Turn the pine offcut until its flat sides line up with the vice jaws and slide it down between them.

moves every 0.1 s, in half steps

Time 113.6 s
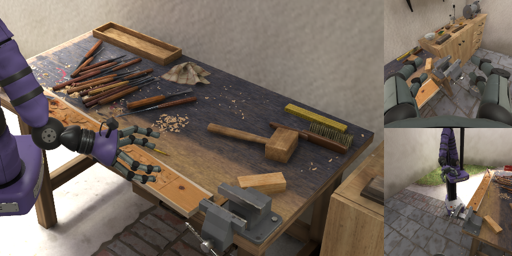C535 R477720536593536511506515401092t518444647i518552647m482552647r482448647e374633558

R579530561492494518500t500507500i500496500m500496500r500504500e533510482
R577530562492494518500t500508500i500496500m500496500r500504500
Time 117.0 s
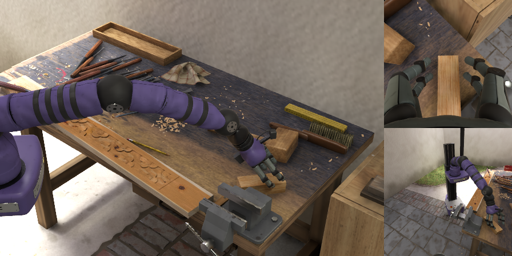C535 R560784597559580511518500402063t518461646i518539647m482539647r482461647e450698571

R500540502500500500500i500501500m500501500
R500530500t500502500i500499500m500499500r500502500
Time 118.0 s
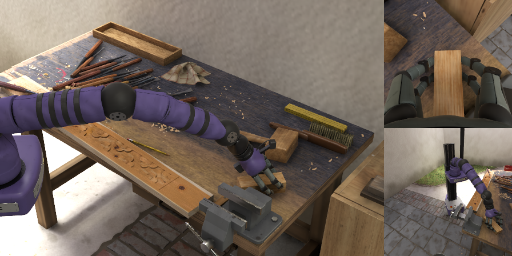C535 R560791597559580511518500402047t518469647i518532647m482532647r482468647e452703571

Rt500502499r500504499
Rt500505499i500491498m500491498r500509498
Rt500509498i500486497m500486497r500514497
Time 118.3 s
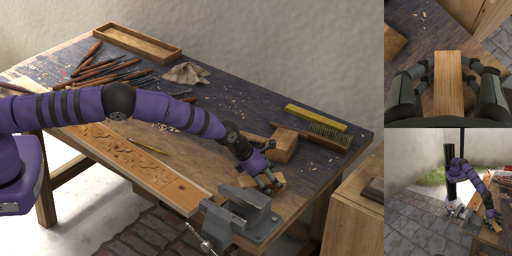C535 R560791597559580511518500402046t518469646i518531647m482531647r482469646e452703571

Rr500514497
Ri500487497m500487497
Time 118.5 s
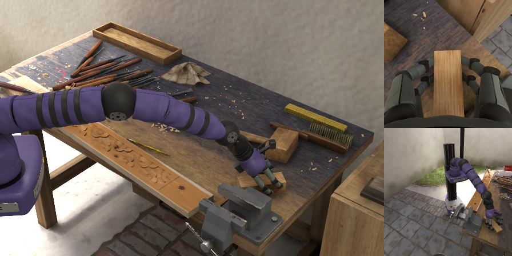C535 R560791597559580511518500402045t518469646i518530646m482530647r482469646e452703571

hold
hold
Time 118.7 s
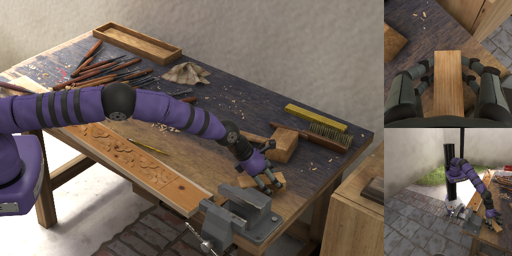C535 R560791597559580511518500402045t518469646i518530646m482530646r482469646e452703571

hold
R495492505
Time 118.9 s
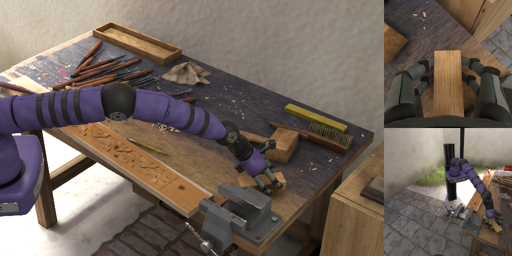C535 R560791597559580511518500402045t518469646i518530646m482530646r482469646e452703571

R490486511500502500500
R481480517500508500500
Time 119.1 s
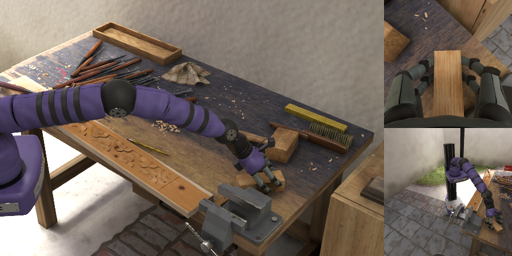C535 R559790599559580510516500401045t518469646i518530646m482530646r482469646e451701572

R472480521500516500500
R464486523500526500500
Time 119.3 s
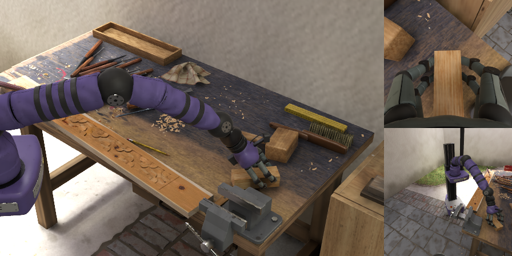C535 R556788601560580507512500401045t518469646i518530646m482530646r482469646e450696577

R463490517500532500500
R461490516498534500500
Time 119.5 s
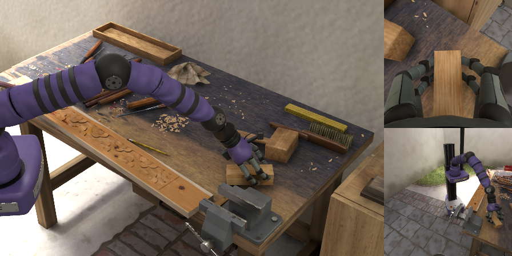C535 R552787603561580500500500400045t518469646i518530646m482530646r482469646e447691587

R460494514498534500500
R460498514500534500500
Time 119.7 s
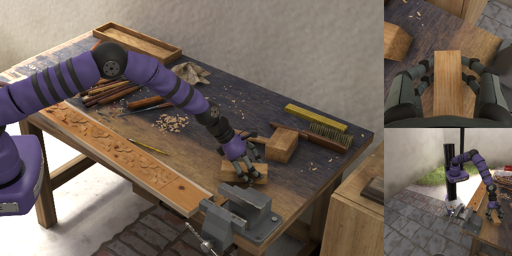C535 R548787604560580492487500401045t518469646i518530646m482530646r482469646e445687596

R460504514500532502500
R462508511500526500500
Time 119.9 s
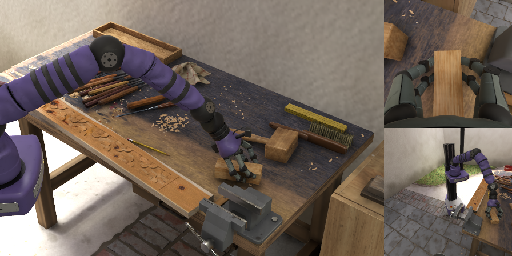C535 R544787605558580485475500403045t518469646i518530646m482530646r482469646e442686604

R465510510500518500500
R473514508498510500500
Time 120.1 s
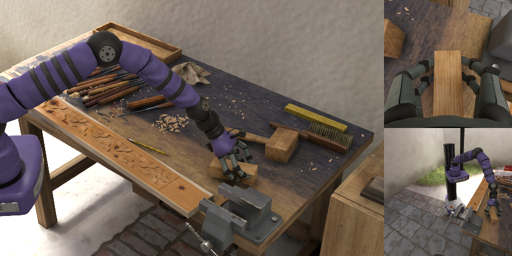C535 R539789606557580480467501406045t518469646i518530646m482530646r482469646e440686609

R484516504
R493512504
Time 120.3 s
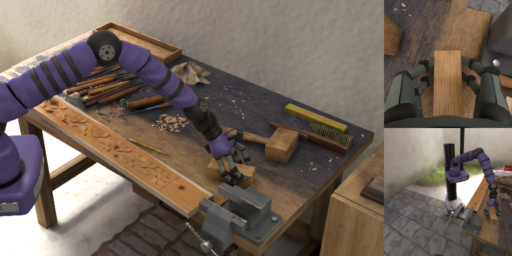C535 R538791606557579479466500406045t518469646i518530646m482530646r482469646e439687612

R496506501t500506499i500490498m500490498r500510498
R498504500t500502499i500497499m500497499r500504499
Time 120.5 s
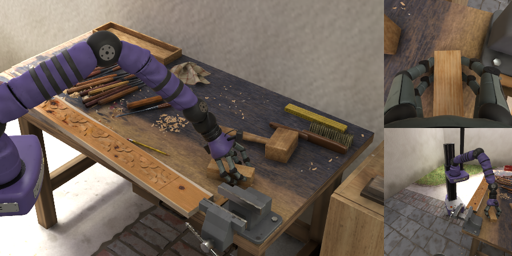C535 R538791606557579479466500406046t518469646i518530646m482531647r482469646e439687612

Rt500499500i500501500m500501500r500499500
Rt500499500i500501500m500501500r500499500
Rt500498500i500501500m500502500r500498500
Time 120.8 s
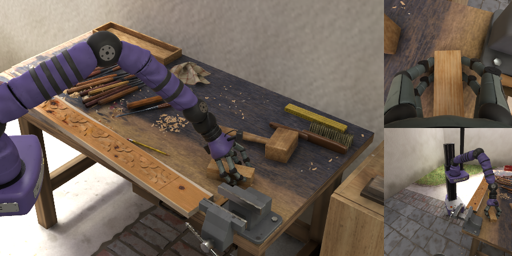C535 R538791606557580479466500406049t518468646i518532647m482532647r482468646e439687612

Rt500498500i500502500m500502500r500498500
Rt500495500i500506500m500505500r500495500
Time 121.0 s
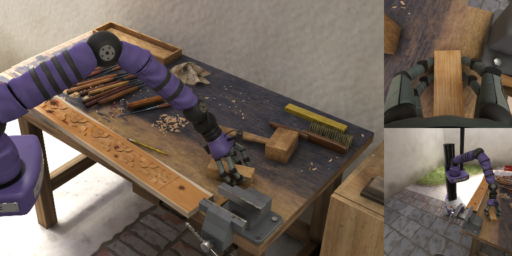C535 R538791607557580479466500406051t518466646i518533647m482533647r482466646e439687612

Rt500496500i500505500
hold
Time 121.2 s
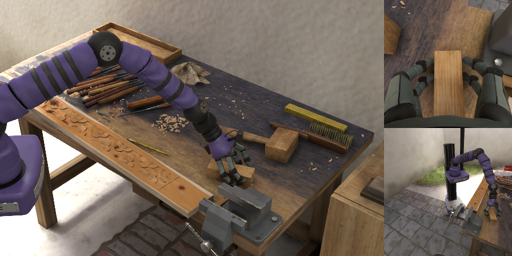C535 R538792607557580479466500406057t518463646i518536647m482536647r482464646e439687612

R498498499
hold
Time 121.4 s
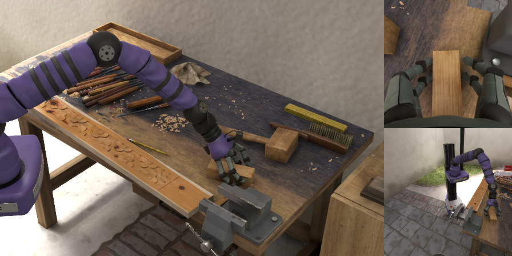C535 R538791606557580479466500406059t518463646i518537646m482537647r482463646e439687612

hold
hold
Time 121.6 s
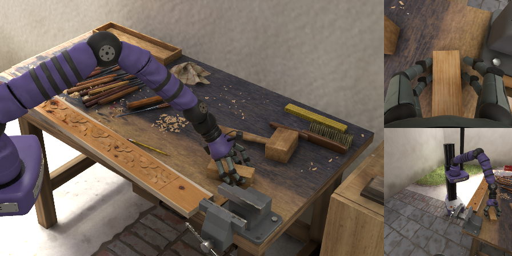C535 R538791606557580479466500406059t518463646i518537646m482537647r482463646e439687612

hold
hold
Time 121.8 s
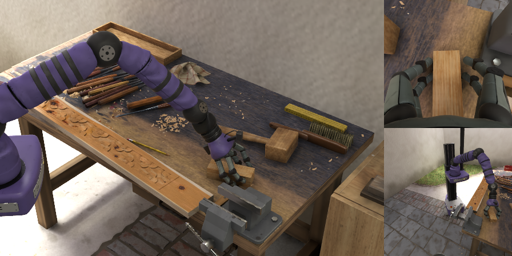C535 R538791606557580479466500406059t518463646i518537646m482537647r482463646e439687612

R501498506
hold
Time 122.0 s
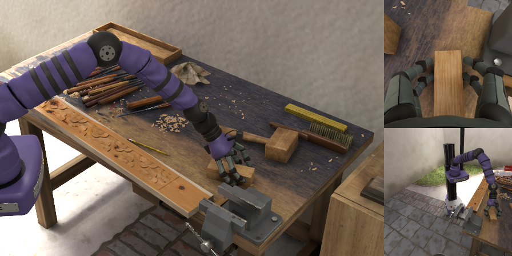C535 R538791607557580479466500406059t518463646i518537646m482537647r482463646e439687612

hold
hold
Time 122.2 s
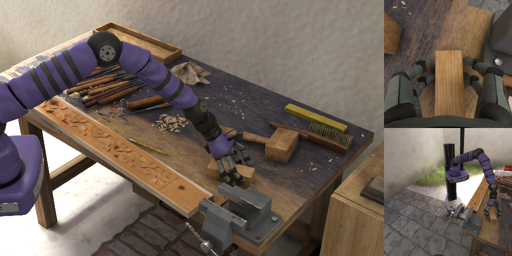C535 R538791607557580479466500406059t518463646i518537646m482537647r482463646e439687612

R500490498t500497500i500503500m500503500r500497500
R500478498t500491500i500508500m500509500r500491500
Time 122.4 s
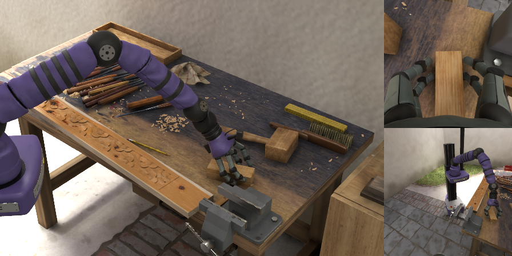C535 R538790607557580479466500406062t518461646i518539647m482539647r482461646e439687612

R500462498500498502500t500486500i500514500m500514500r500486500
R500452498499492504500t500484500i500517500m500517500r500483500
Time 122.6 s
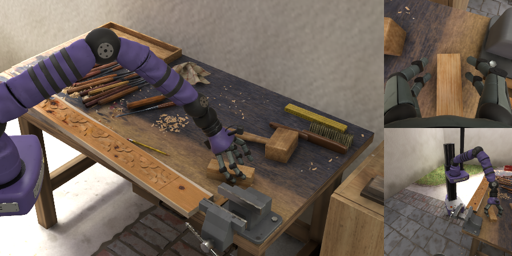C535 R538785607557580480468499405080t518451646i518548647m482548647r482452647e438684610

R500462498496482509500t500483500i500518500m500518500r500482500
R500476498495472512500t500483500i500518500m500518500r500482500
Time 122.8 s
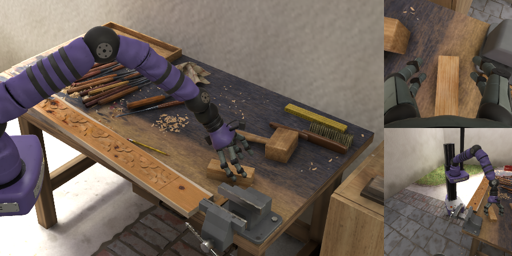C535 R538782607555582483476496403103t518440647i518559647m482559647r482441647e439680605

R500482498495468514500t500485501i500518500m500518500r500482500
R498482499493466514500t500489500
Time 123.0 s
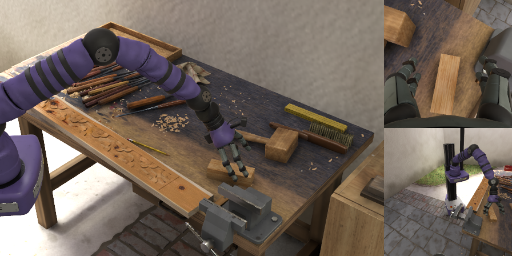C535 R537780607552584488489493401126t518430647i518571647m482571647r482428647e440678598

R500486500493466514500t500494500
R501488498495468514500
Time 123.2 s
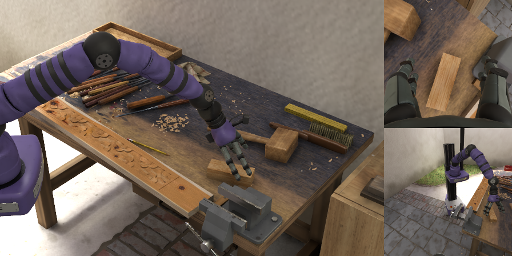C535 R537779607549587492502490401126t518426647i518574647m482574647r482426647e441678591

R501486496495468514500
R500486498493468514500
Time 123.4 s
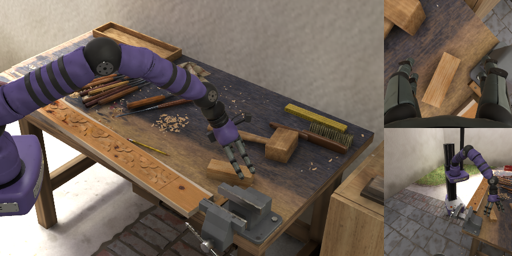C535 R537777607545589496515488402126t518426647i518574647m482574647r482426647e442678585

R496488501493468514500
R495488503495466515500
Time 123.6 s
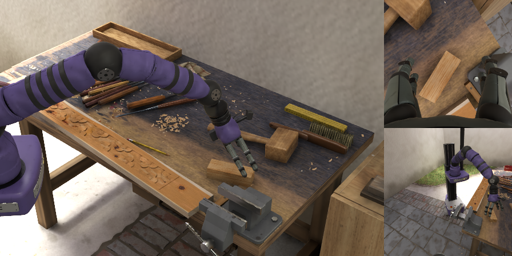C535 R537776607541591499527487405126t518426647i518574647m482574647r482426647e443680581

R495490503495466515500
R495490503493468514500
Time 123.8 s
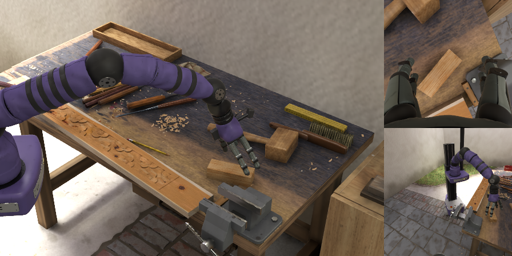C535 R536775607535594502540487409126t518426647i518574647m482574647r482426647e444682576

R491494506493466514500e508516492
R491496506493466514500e507518494
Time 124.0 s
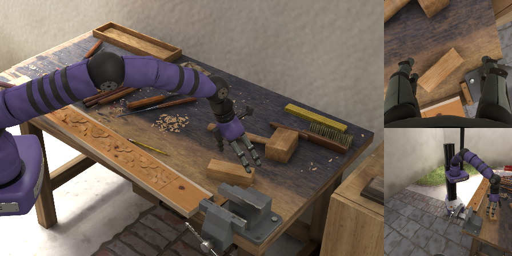C535 R535774608530595504552487416126t518426647i518574647m482574647r482426647e445683575

R491496506493468514500
R491498504493468514500
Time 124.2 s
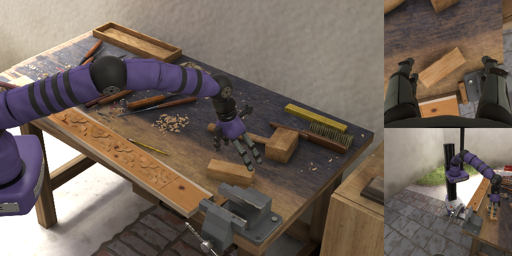C535 R534774609525597504560487421126t518426647i518574647m482574647r482426647e446686575

R491500504493468514500
R488502503493468514500
